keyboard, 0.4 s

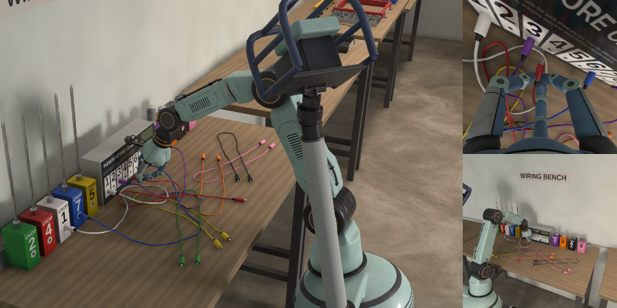R -247 956 1745, -41 89 17, 42 2 91, 4, tips 0 -17 145, 8 5 146, -2 5 141. Base. Camera 1005, 1 45 90, 100 -3 0

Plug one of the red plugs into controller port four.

> a5 f2 w1 k2 e3 l1 z8
